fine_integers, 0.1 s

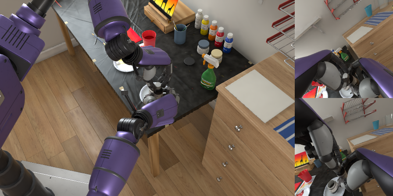R 673 459 199, -29 76 -58, 93 37 3, 38, tips 26 49 217, 41 113 219, 11 114 219, -17 75 98, -39 73 89. L 669 467 270, 1 0 -100, -68 -73 0, 20, tips 26 -57 218, 42 -104 220, 11 -104 219, -17 -72 102, -37 -71 93. Camera 865 -407 1339, -17 58 -80, 97 22 -5
67307,45947,19873,-12640,-18908,-6842,3836,2609,4906,21709,4076,11343,21902,1116,11382,21874,-1736,7533,9802,-3852,7337,8925,66880,46688,26990,-29223,11446,-69,2040,2612,-5745,21775,4198,-10359,21985,1127,-10450,21905,-1737,-7162,10249,-3749,-7125,9268

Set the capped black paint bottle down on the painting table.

67289,45937,19889,-12632,-18916,-6849,2372,2849,7197,21113,3961,10007,21529,1134,10591,21607,-1802,7537,9800,-3772,7332,8939,66936,46740,26973,-27935,14324,-64,447,2812,-7545,21275,3998,-9359,21685,1027,-9750,21605,-1737,-7362,9849,-3721,-7197,8969
